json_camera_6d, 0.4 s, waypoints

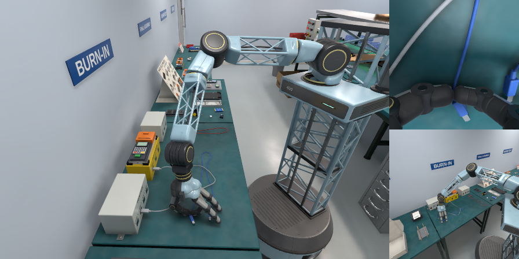R -16 338 856, 13 92 37, 98 -6 -20, 0, tips 0 -13 157, 30 112 167, 0 9 160, -30 112 167. Base. Camera 756, -2 -84 -55
{"arm": {"position": [-0.016, 0.338, 0.856], "rotation": [0.166, -0.389, 0.906, 0.977, -0.057, -0.204], "gripper": 0.000, "thumb": [0.000, -0.013, 0.157], "index": [0.030, 0.112, 0.167], "middle": [0.000, 0.009, 0.160], "ring": [-0.030, 0.112, 0.167]}, "base": [0.000, 0.000, 0.000]}

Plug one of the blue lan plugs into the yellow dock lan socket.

{"arm": {"position": [-0.027, 0.345, 0.851], "rotation": [0.153, -0.441, 0.885, 0.980, -0.050, -0.194], "gripper": 0.001, "thumb": [0.000, -0.013, 0.157], "index": [0.030, 0.111, 0.167], "middle": [0.000, 0.005, 0.158], "ring": [-0.030, 0.111, 0.167]}, "base": [0.000, 0.000, 0.000]}
